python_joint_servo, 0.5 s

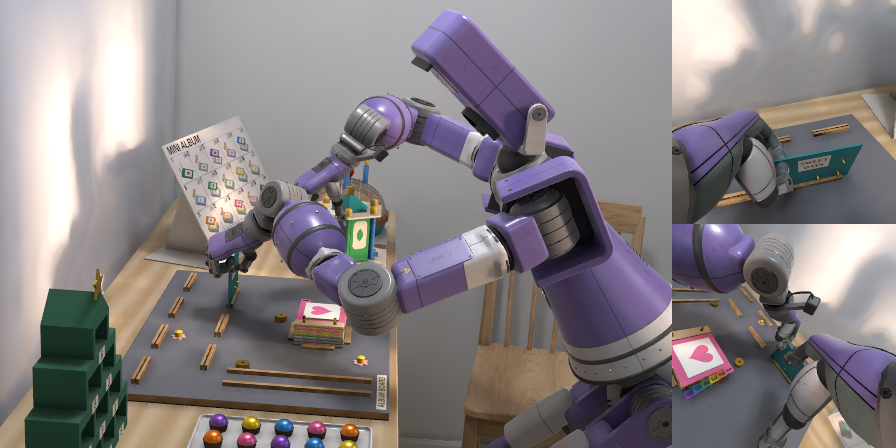R joints 135 54 -88 127 74 -71 52, 480 -104 174, 0 0 -100, 91 42 0, 96, tips 15 -13 123, 24 106 124, 7 106 125, -10 40 66. L joints 96 18 -56 89 39 -78 72, 636 -30 87, 1 -42 -91, -99 -13 5, 0, tips 17 -38 105, 20 -51 107, 7 -44 71, -10 -40 62. Torso joints 328. Base. Camera 365 1854 763, 4 -96 -28, -100 -5 6
right.servo_j([2.354, 0.945, -1.529, 2.224, 1.292, -1.246, 0.914])
right.gripper.move(0.096)
right.move_thumb(0.015, -0.013, 0.123)
right.move_index(0.024, 0.106, 0.124)
right.move_middle(0.007, 0.106, 0.125)
right.move_ring(-0.010, 0.040, 0.066)
left.servo_j([1.671, 0.313, -0.970, 1.553, 0.685, -1.356, 1.254])
left.gripper.move(0.000)
left.move_thumb(0.017, -0.038, 0.105)
left.move_index(0.020, -0.051, 0.107)
left.move_middle(0.007, -0.044, 0.071)
left.move_ring(-0.010, -0.040, 0.062)
torso.move(0.328)
base.move(0.000, 0.000, 0.000)

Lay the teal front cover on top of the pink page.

right.servo_j([2.362, 0.861, -1.516, 2.218, 1.209, -1.252, 0.956])
right.move_ring(-0.010, 0.041, 0.065)
left.servo_j([1.738, 0.363, -0.823, 1.517, 0.976, -1.548, 1.290])
left.move_thumb(0.020, -0.055, 0.095)
left.move_index(0.022, -0.035, 0.096)
left.move_middle(0.007, -0.044, 0.065)
left.move_ring(-0.010, -0.041, 0.057)
